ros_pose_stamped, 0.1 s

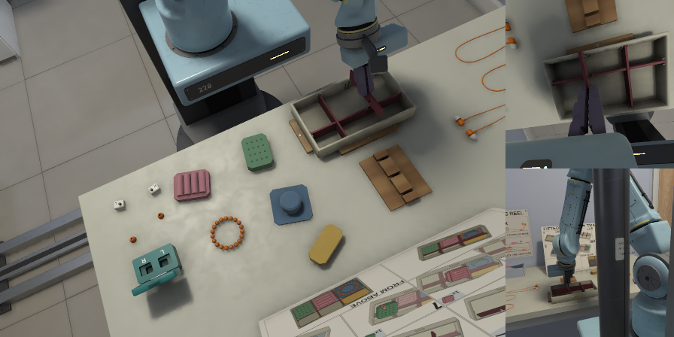R 403 205 847, 43 0 -90, -2 -100 0, 2. Base. Camera 749 -83 1419, -45 7 -89, 40 91 -13
pose: {position: {x: 0.4027, y: 0.2047, z: 0.8470}, orientation: {x: 0.976, y: -0.008, z: 0.218, w: 0.000}}
gripper: {position: 0.0024}
base: {forward: 0.0000, left: 0.0000, turn_left: 0.000}

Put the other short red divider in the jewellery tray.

pose: {position: {x: 0.4035, y: 0.2034, z: 0.8450}, orientation: {x: 0.976, y: -0.006, z: 0.218, w: 0.000}}
gripper: {position: 0.0000}
